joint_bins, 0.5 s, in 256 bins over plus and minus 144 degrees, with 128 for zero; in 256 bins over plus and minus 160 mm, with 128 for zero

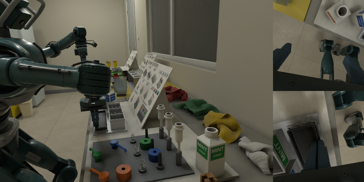R joints 83 37 -100 125 -103 81 10, 329 -102 41, 0 1 -100, -98 18 0, 2. L joints 103 70 -77 123 -72 108 -124, 342 289 255, 0 0 -100, 0 -100 0, 110. Torso joints 317. Base. Camera 241 -903 392, 33 91 -26, 93 -36 -5

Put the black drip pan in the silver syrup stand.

128 128 128 128 127 128 128 0 128 128 128 128 128 128 128 255 128 128 128 128
